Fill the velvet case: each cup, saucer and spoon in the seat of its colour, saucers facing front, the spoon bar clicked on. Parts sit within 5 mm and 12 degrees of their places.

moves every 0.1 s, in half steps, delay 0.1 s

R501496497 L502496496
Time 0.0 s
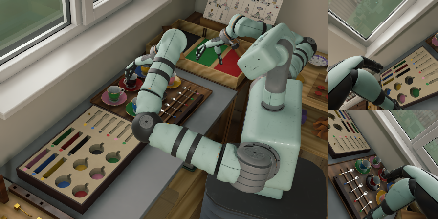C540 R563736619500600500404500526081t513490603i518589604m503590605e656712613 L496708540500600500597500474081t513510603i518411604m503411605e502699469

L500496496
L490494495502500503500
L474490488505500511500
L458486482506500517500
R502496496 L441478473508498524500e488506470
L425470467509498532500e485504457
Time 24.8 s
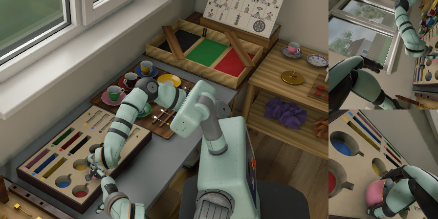C540 R456798513508599510443496582052t513507604i520570605m505572605e501726550 L469732437446577534519550416081t513510603i518411604m503410605e529765371

R502498499503500493500t501504500m500495499
R503498501503500493500t501506500i500497500
R503498501505500492500t500507500i500496500m500494499
R502498499505500492500
R502498499505498492500t499506500i499497500m500496500
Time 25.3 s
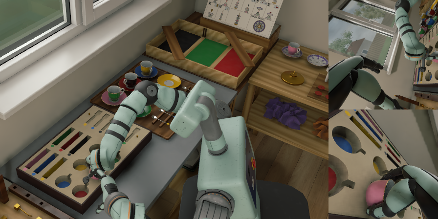C540 R457799513515598514443497582051t514507604i520570605m505571605e501728547 L469732437446577534519550416081t513510603i518411604m503410605e529765371

R503498501505500492500t500505500
R503498501505500492500t500504500i499498500m501496500
R503500501503500493500i500498500
R503502501
R503502501i500497500
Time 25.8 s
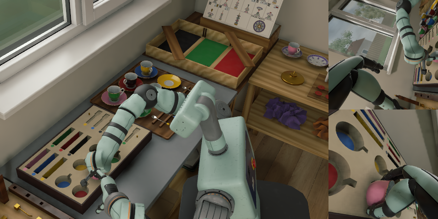C540 R457799513521596518442497582052t513507604i519570605m506572605e500730544 L469732437446577534519550416081t513510603i518411604m503410605e529765371

hold
hold
R501498502
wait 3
R503496501
hold
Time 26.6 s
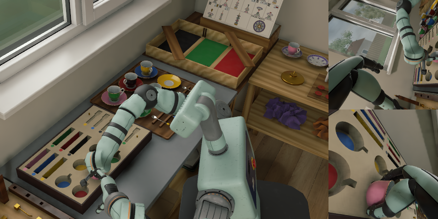C540 R456799513522596518442497582052t513506604i519570605m506571606e500730544 L469732437446577534519550416081t513510603i518411604m503410605e529765371

hold
hold
Rt500504500i500498500m500497499
Rt500501500i500499500m500499500
R501498502t500499500i500501500m500501500
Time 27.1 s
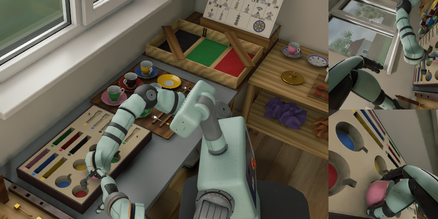C540 R456799513522596518442498582052t513506604i520570605m506572605e500730544 L469732437446577534519550416081t513510603i518411604m503410605e529765371

Rt500498500i500502500m500501500
Rt500498500i500503500m500502500
Rt500497500i500503500m500503500
Rt500494500i500508500m500506500
Rt500489500i500515499m500511500
Rt500491500i500514499
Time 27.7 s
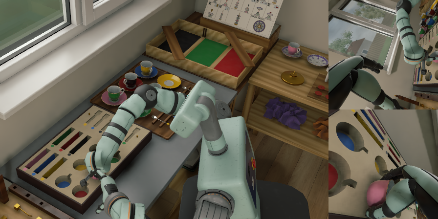C540 R456799513522596518442498582060t513503604i520574605m506575606e500730544 L469732437446577534519550416081t513510603i518411604m503410605e529765371

Ri500506500
Rt500493498
Rt500492498
Rt500491498
Rt500490498i500499500
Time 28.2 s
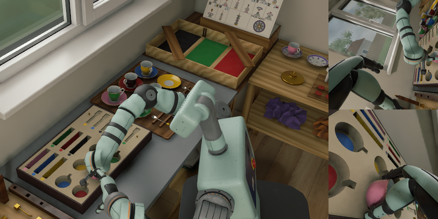C540 R456799513522596518442498582073t513499605i520586605m506585606e500730544 L469732437446577534519550416081t513510603i518411604m503410605e529765371

Rt500489498
Rt500489497
Rt499488497
R506498498t499487497
R507498500496498505500t499487496
R510498501491494508500t499486496
